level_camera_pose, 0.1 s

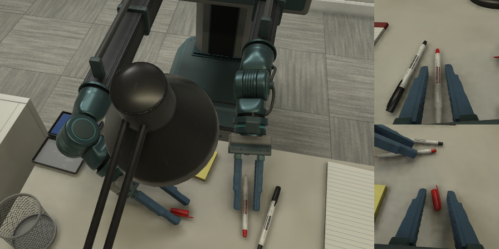R -17 642 286, 76 55 -35, -42 0 -91, 33. L 118 640 297, -6 55 -84, -100 0 7, 26. Camera 659, 0 79 61, 100 0 0
R496660322576555465458500409033 L530660324494555416400500507026

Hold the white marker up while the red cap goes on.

R496662322575557466458501409033 L529661324494556418400500507026
